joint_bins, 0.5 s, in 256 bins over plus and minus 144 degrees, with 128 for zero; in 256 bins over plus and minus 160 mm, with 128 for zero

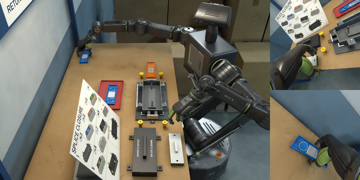R joints 92 46 -87 38 82 -57 8, 669 -505 15, 1 0 -100, 97 -26 1, 43, tips 15 7 125, 15 87 126, 6 44 74, -10 40 66, -21 39 60. L joints 139 93 -113 135 81 -82 43, 358 341 82, 0 0 -100, -100 0 0, 61, tips 15 -9 125, 24 -85 126, 7 -85 125, -10 -40 66, -21 -39 60. Torso joints 241. Base. Camera 820 1141 996, -23 -74 -63, -95 31 -2

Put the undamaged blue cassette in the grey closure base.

128 128 128 128 128 128 128 92 128 133 128 129 123 128 128 128 126 128 128 126 128 128 127 128 128 128 128 128 128 128 161 128 128 128 128 128 128 128 128 128 128 128 128 128 128 128 128 128 128 128
